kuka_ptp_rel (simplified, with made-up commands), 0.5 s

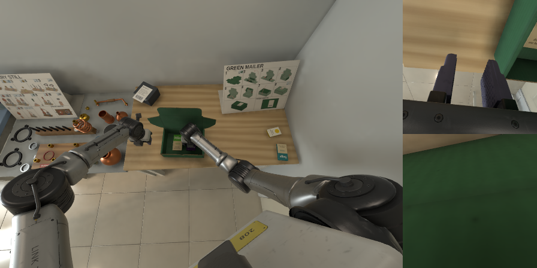R joints 15 -3 -15 69 1 -84 48, 475 -122 799, 0 0 -100, -54 -84 0, 72. L joints 75 13 -118 65 89 -55 22, 570 91 918, 0 0 -100, -55 -83 0, 34. Torso joints 611. Base. Head -31 69. Camera 208 -29 1654, 31 -19 -93, -52 -85 0

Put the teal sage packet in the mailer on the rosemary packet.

R: PTP_REL {A1 -2.57, A2 1.39, A3 0.90, A4 19.21, A5 0.44, A6 -16.41, A7 -0.82}
L: PTP_REL {A1 -0.01, A2 -0.01, A3 -0.01, A4 0.06, A5 -0.01, A6 0.01, A7 0.07}
